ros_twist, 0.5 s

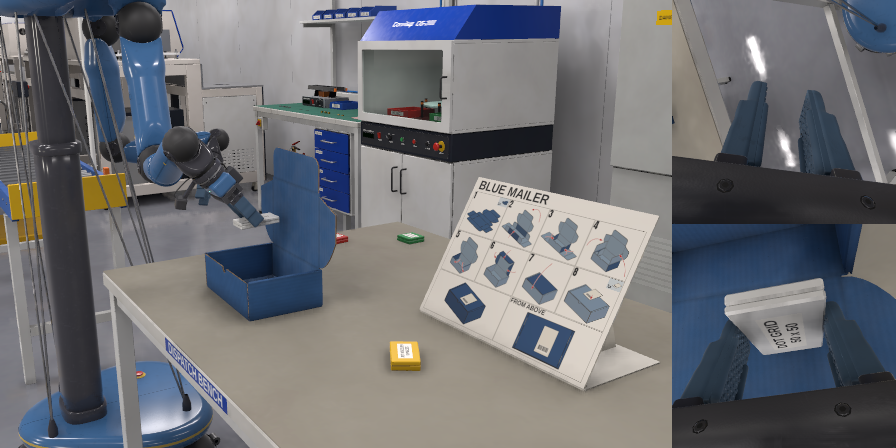R 175 -666 967, 64 -7 -76, 6 100 -5, 57. L 280 -32 883, -46 -54 -70, 43 55 -71, 27. Base. Camera -426 -2126 1342, 47 85 -24, 87 -49 -1

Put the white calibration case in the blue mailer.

right_twist: {linear: {x: 0.016, y: -0.003, z: -0.202}, angular: {x: 0.09, y: 0.10, z: 0.10}}
right_gripper: {position: 0.048}
left_twist: {linear: {x: 0.000, y: 0.000, z: 0.000}, angular: {x: 0.00, y: 0.00, z: 0.00}}
left_gripper: {position: 0.027}
cmd_vel: {linear: {x: 0.000, y: 0.000}, angular: {z: 0.000}}
